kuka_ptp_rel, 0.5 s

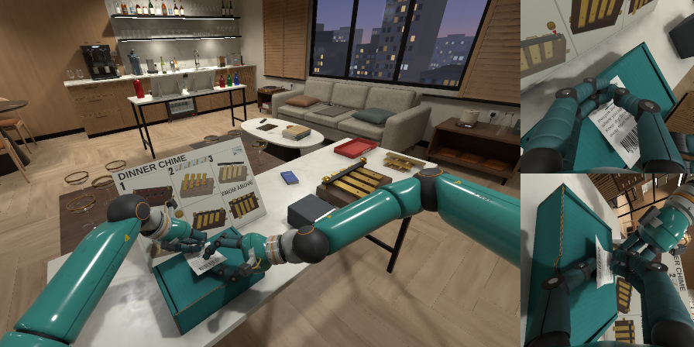R joints 84 54 -77 115 6 -35 96, 557 36 922, 64 68 -36, 47 3 88, 20, tips 0 -22 146, 12 15 147, -12 15 146. L joints 83 38 -42 71 -101 73 -81, 650 47 898, 22 -50 -84, -56 -77 32, 0, tips 0 6 145, 12 -5 146, -12 0 143. Torso joints 432. Base. Camera 163 134 1366, 75 -45 -49, -53 -85 -4

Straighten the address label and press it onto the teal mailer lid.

R: PTP_REL {A1 -0.50, A2 0.28, A3 0.22, A4 1.69, A5 -0.38, A6 -1.34, A7 0.07}
R: GRIP(14.4)
R: SET_thumb({thumb_x 0.0, thumb_y 4.1, thumb_z -0.7})
L: PTP_REL {A1 -0.17, A2 0.13, A3 0.03, A4 0.36, A5 -0.15, A6 -0.24, A7 0.44}
L: SET_thumb({thumb_x 0.0, thumb_y 1.2, thumb_z 0.5})
L: SET_middle({middle_x 0.0, middle_y -1.6, middle_z 0.2})
